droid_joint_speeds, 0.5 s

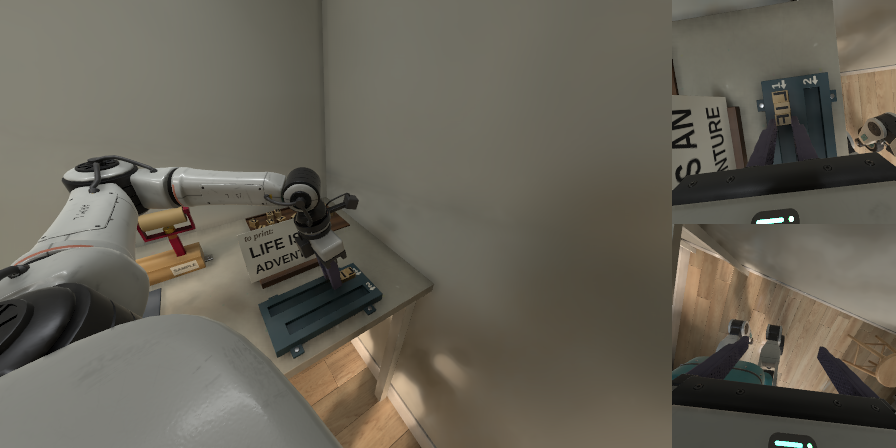R joints 135 51 -94 129 -49 96 -101, 273 -182 226, 0 0 -100, 0 -100 0, 128. L joints 103 83 -105 126 -96 77 -149, 396 342 37, 21 -5 -98, -22 -97 0, 27. Torso joints 247. Base. Head 45 34. Camera 132 63 455, 58 59 -56, 71 -70 0

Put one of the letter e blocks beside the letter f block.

[0.00, 0.00, 0.00, 0.00, 0.00, 0.00, 0.00, 0.00, 0.02, 0.00, 0.03, 0.00, 0.03, 0.04, -0.01, 0.67, 0.000, 0.000, 0.000, 0.000, 0.00, 0.00]
